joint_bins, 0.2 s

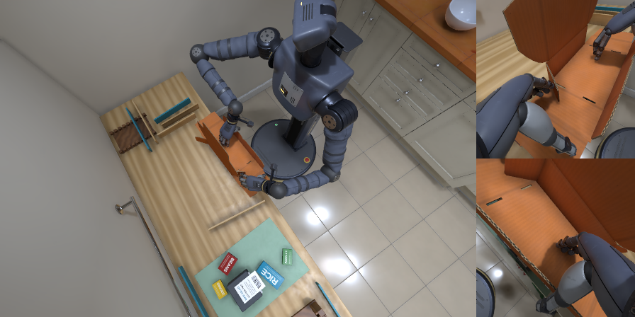R joints 78 40 -108 128 40 -71 84, 388 -91 829, -20 -6 -98, 94 27 -20, 96, tips 15 -9 123, 21 106 124, 4 105 126, -13 106 122, -28 104 102. L joints 7 28 -5 112 67 -83 -4, 429 157 849, -29 -40 -87, -81 59 -1, 96, tips 15 12 123, 20 -108 123, 4 -106 125, -12 -106 122, -28 -103 103. Torso joints 688. Base. Camera 610 376 1995, -14 -28 -95, -82 58 -5

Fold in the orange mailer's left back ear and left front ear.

128 128 128 128 128 128 128 224 128 128 128 128 128 128 128 128 128 128 128 128 128 128 128 128 128 128 129 128 128 129 255 128 128 128 129 129 129 128 128 128 128 128 128 128 128 128 128 128 128 128
